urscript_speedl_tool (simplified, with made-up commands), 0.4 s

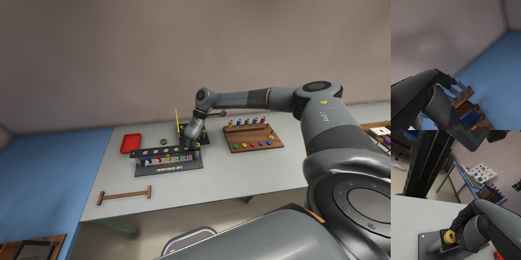R 1 506 365, -1 100 -5, -54 -5 -84, 0, tips 8 45 119, 24 55 124, 6 56 122, -14 43 56. L -662 368 29, 0 100 0, 100 0 7, 96, tips 17 13 122, 29 -106 123, 6 -107 125, -18 -107 121. Base. Head -17 48. Camera 652, 0 74 67, 100 0 0

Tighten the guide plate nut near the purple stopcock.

right: speedl(in_tool([0.000, 0.002, 0.001, -0.01, -0.07, 2.05]), a=5)
right: rq_move(255)
right: set_thumb([-0.002, 0.003, 0.002])
right: set_index([0.001, -0.002, 0.001])
right: set_middle([0.000, -0.006, -0.001])
right: set_ring([0.000, 0.000, 0.000])
left: speedl(in_tool([0.001, 0.001, -0.001, 0.00, 0.00, 0.00]), a=5)
left: rq_move(0)
left: set_thumb([0.000, 0.000, 0.000])
left: set_index([0.000, 0.000, 0.000])
left: set_middle([0.000, 0.000, 0.000])
left: set_ring([0.000, 0.000, 0.000])
set_base([0.001, 0.000, -0.003])
set_head([0.00, 0.00])
